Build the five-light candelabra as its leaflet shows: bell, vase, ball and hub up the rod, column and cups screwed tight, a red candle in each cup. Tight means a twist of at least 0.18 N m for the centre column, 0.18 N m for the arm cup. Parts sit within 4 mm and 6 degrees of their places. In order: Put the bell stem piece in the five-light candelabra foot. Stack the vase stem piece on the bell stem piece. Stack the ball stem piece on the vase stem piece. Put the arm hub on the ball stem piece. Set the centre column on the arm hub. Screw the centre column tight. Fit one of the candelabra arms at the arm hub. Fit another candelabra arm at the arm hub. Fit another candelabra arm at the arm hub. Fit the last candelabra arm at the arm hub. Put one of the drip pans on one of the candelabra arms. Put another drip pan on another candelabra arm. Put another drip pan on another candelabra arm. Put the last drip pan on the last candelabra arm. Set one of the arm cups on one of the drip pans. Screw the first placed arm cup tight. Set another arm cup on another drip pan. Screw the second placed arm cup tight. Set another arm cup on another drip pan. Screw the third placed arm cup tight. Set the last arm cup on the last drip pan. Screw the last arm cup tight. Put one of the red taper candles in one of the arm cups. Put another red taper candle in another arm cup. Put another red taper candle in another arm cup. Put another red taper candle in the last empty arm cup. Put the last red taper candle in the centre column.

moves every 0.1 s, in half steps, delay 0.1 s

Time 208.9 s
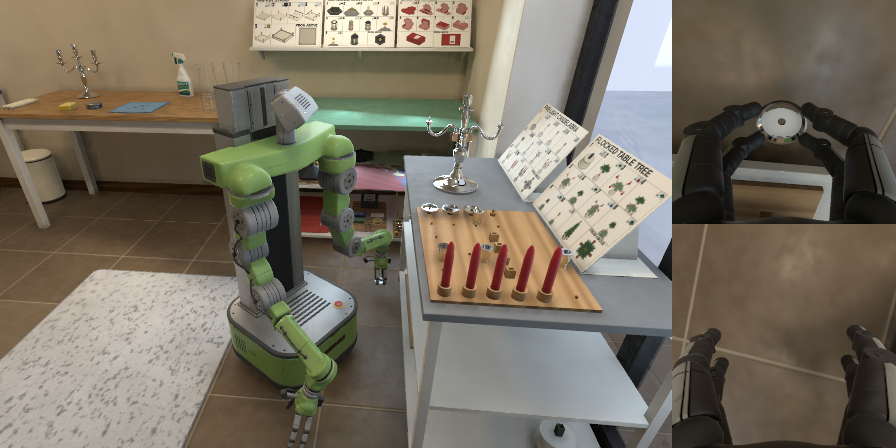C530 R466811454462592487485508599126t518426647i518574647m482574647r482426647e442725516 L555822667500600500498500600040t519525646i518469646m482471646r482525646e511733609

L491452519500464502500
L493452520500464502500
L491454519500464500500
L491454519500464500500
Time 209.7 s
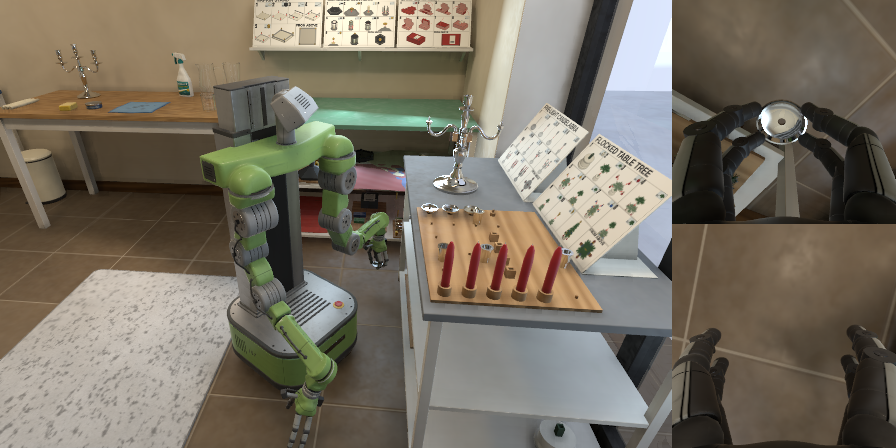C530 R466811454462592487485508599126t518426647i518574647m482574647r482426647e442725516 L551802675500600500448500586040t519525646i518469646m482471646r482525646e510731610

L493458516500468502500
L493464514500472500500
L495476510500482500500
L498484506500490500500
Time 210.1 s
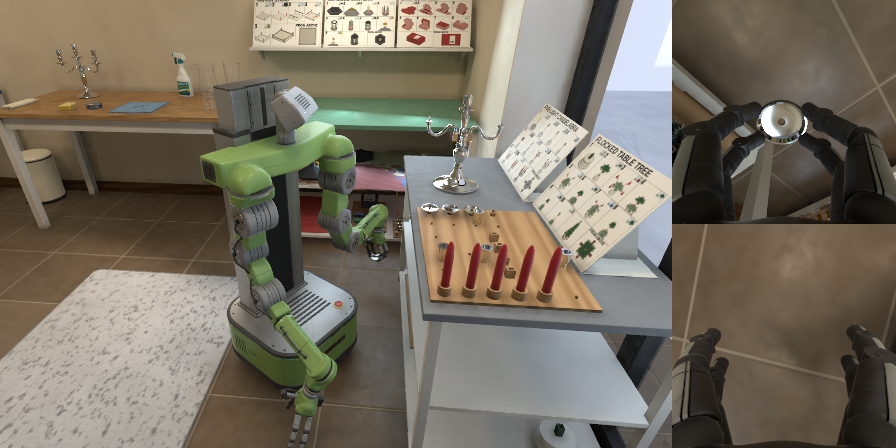C530 R466811454463592487485508599126t518426647i518574647m482574647r482426647e442725516 L550794678500600501431499572040t519525646i518469646m482471646r482525646e510729612

L500492504500494500500
hold
hold
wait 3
R500496500 L498496500
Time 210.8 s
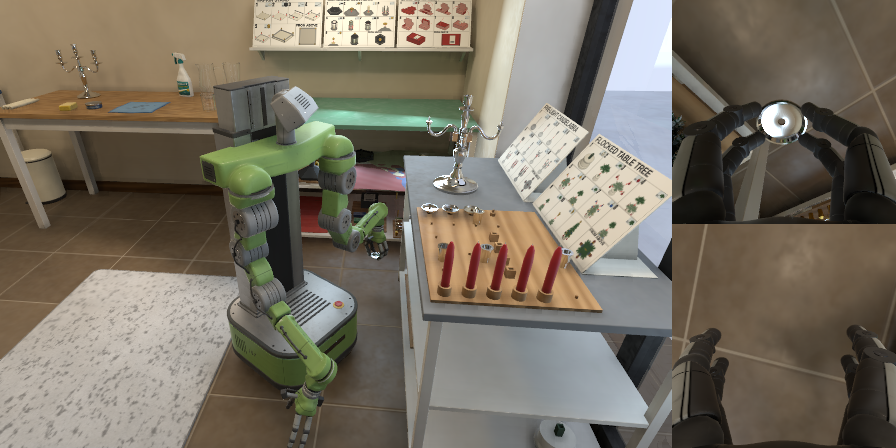C530 R466811454463592487485508599126t518426647i518574647m482574647r482426647e442725516 L550793679500600501428499570040t519525646i518469646m482471646r482525646e510729612

R500490500e500492500 L498490500e500496500
R500484500e500484500 L500482500e500486502
R500478500e500476498 L500476500e502476502
R500472500e500470498 L500470498e500470502
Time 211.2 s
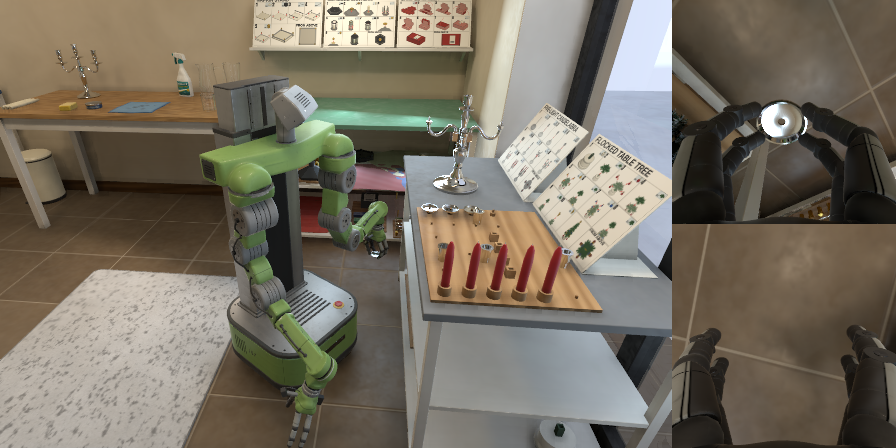C530 R466808454462592487485508599126t518426647i518574647m482574647r482426647e442724516 L550790679500600501428499570040t519525646i518469646m482471646r482525646e510727612

R500464500e500464500 L500464500e500466500
R500458500e500462500 L500456500e502462502
R500452500e498460502 L500450500e500460502
R500454500e498460502 L500452500e500460500
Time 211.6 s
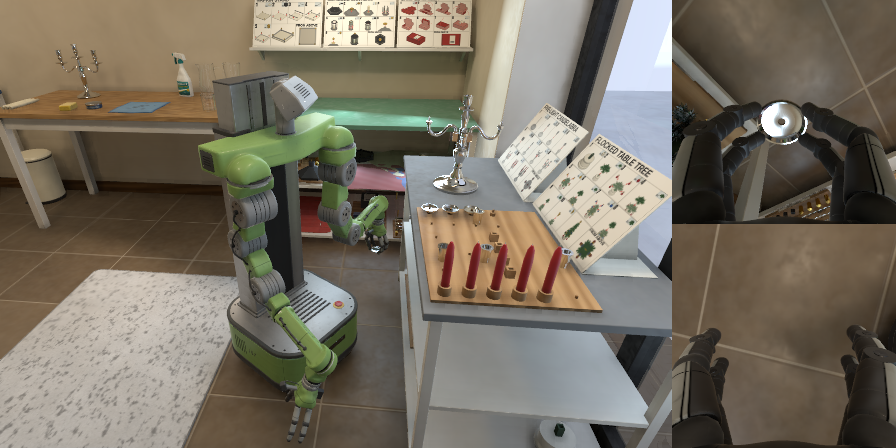C530 R466800454463592487485508599126t518426647i518574647m482574647r482426647e442717516 L550782679500600501428499570040t519525646i518469646m482471646r482525646e510720612

R500458500e500460500 L500456500e500460502
R498460500e500460500 L498460500e500460502
R500460498e500460500 L498460500e500460502
R500460500e500460500 L498460500e500460502
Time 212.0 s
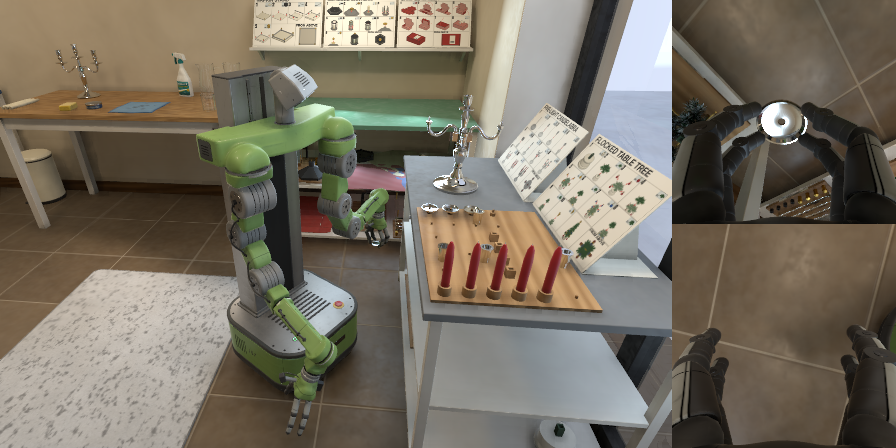C530 R466790454463592487485508599126t518426647i518574647m482574647r482426647e442706516 L549772679500600501428499570040t519525646i518469646m482471646r482525646e510710612

R500460500e500460500 L500458500e502460502
R498460500e500460500 L500458500e502460502
R500462500e500460500 L500462500e500460502
R500460500e500460500 L500460500t499494499i501507499m501513497r501492498e500460502
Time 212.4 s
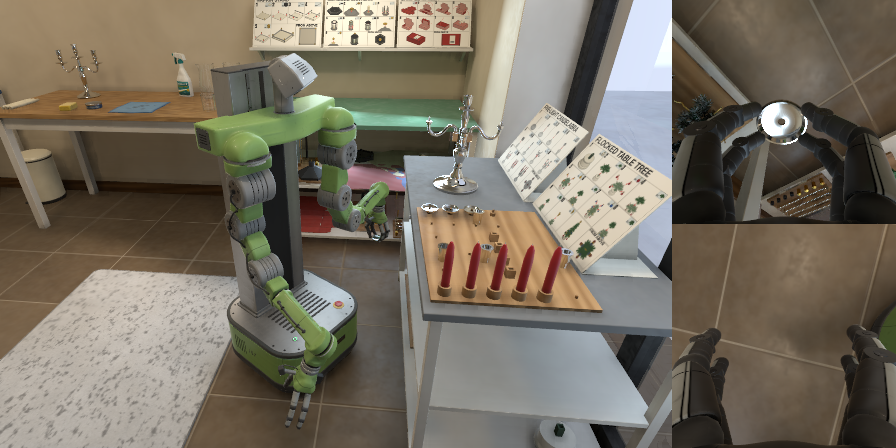C530 R466783454463592487485508599126t518426647i518574647m482574647r482426647e442700516 L550765679500600501428499570040t519525646i518469646m482471646r482525646e510704612

R500460500e500460500 L500458500e500460502
R498460500e500460500 L500458500e500460500
R498460500e500460500 L498458500e500460500
R500460500e500460500 L498458500e500460500
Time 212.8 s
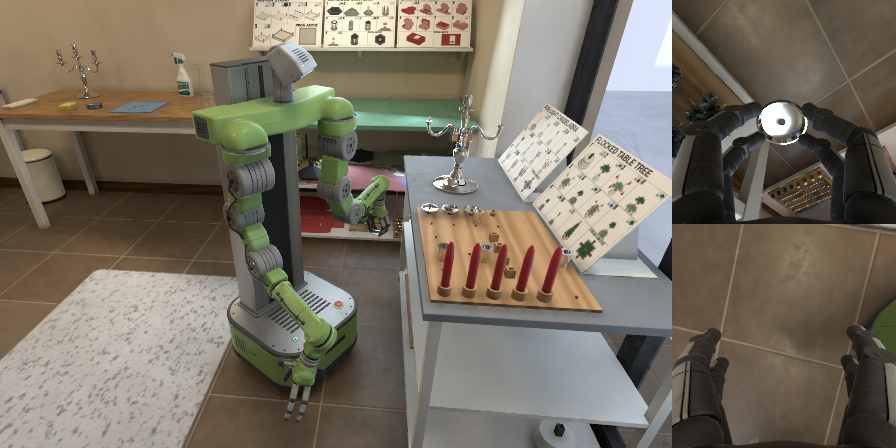C530 R466775454463592487485508599126t518426647i518574647m482574647r482426647e442691516 L550756679500600501428499570040t518525647i518469646m482471646r482525646e510695612

R500460500e500460500 L500458500e500460502
R500464500e500460498 L500462500e502460502
R500462500e500460498 L500462500e500460500
R500460500e500460500 L498460498e500460500
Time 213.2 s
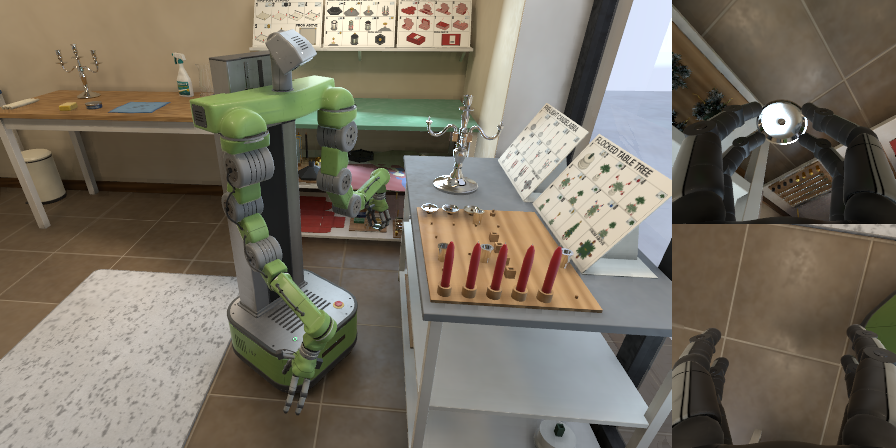C530 R466767454462592487485508599126t518426647i518574647m482574647r482426647e442683516 L550748679500600501428499570040t518525647i518469646m482471646r482525646e510687612

R500458500e500460500 L498458498e500460500
R498460500e500460500 L500458500e500460502
R498460500e500460500 L500458500e502460502
R500458500e500460500 L500458500e502460502
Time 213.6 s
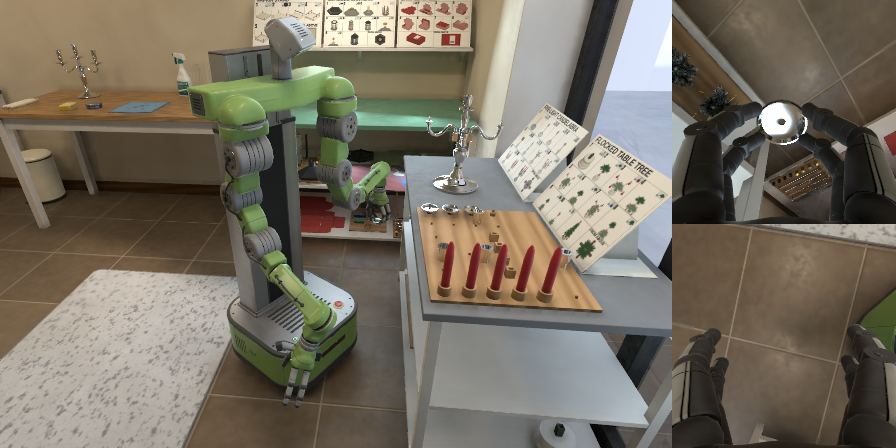C530 R466758454463592487485508599126t518426647i518574647m482574647r482426647e442675516 L550740679500600501428499570040t518525647i518469646m482471646r482525646e510679612

R500462500e500462500 L498462500e500460502
R500462498e500462500 L498460500e500460502
R498462500e500460500 L498460500e500462502
R500460500e500460500 L500458500e502462502
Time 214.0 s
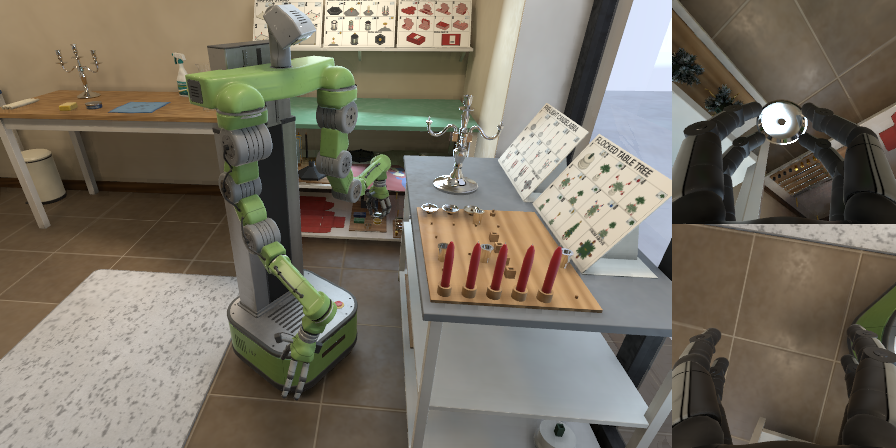C530 R466750454463592487485508599126t518426647i518574647m482574647r482426647e442667516 L549731678500600501428499570040t518525647i518469646m482471646r482525646e510670612

R498462500e500462500 L500460500e502462502
R500462500e500462500 L500460500e500462502
R500462500e500462500 L500460500e500462502
R500462500e500462500 L500460500e500462502
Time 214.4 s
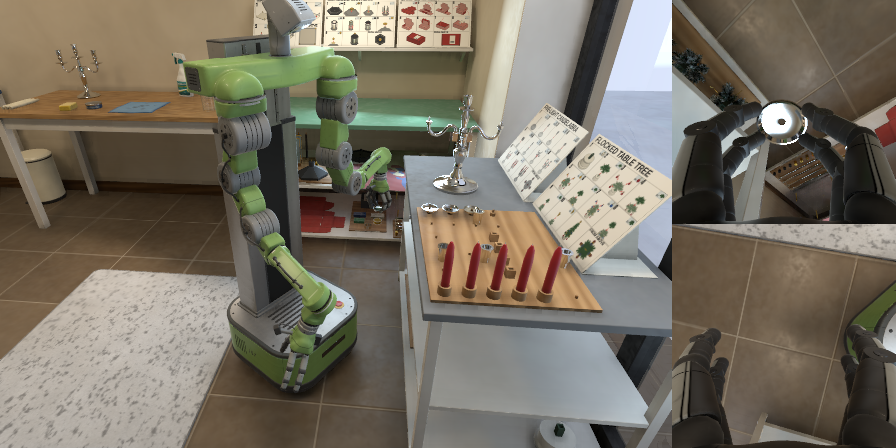C530 R466742454463592487485508599126t518426647i518574647m482574647r482426647e442658516 L550723679500600501428499570040t518525647i518469646m482471646r482525646e510662612

R498462500e500462500 L498462500e500462500
R498464500e500462500 L498464500e500462500
R498462500e500462500 L498462500e500462500
R500460500e500462500 L500460498e500462500
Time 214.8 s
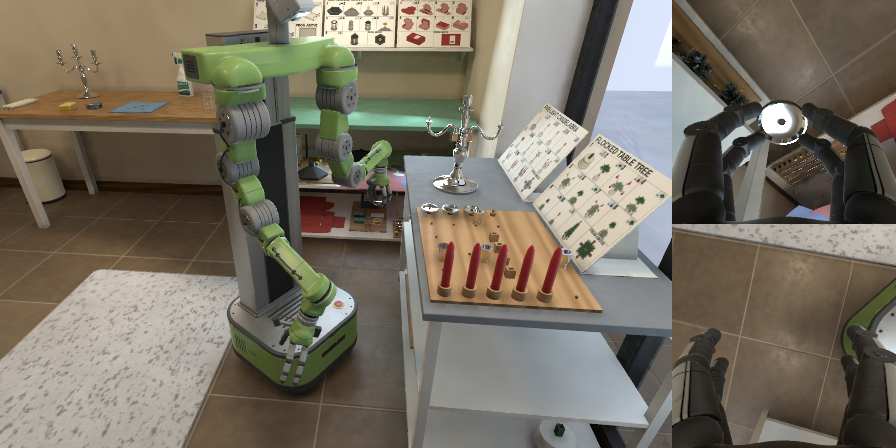C530 R466734454463592487485508599126t518426647i518574647m482574647r482426647e442650516 L550716679500600501428499570040t518525647i518469646m482471646r482525646e510654612

R500460500e500462500 L500458498e500462500
R500462500e500462500 L498460500e500462502
R498464498e500462498 L498462500e502462502
R498464500e500462500 L500464500e502462502
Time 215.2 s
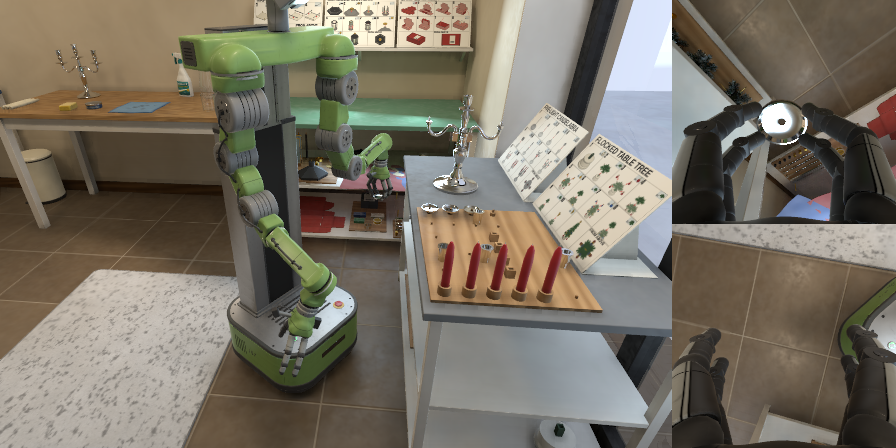C530 R466726454463592487485508599126t518426647i518574647m482574647r482426647e442642516 L549707678500600501428499570040t518525647i518469646m482471646r482525646e510646612

R500462500e500462500 L500462500e502462502
R500462500e500462500 L498460500e500462502
R500464500e500462500 L498462500e500462500
R498466500e500464500 L498464500e500462502
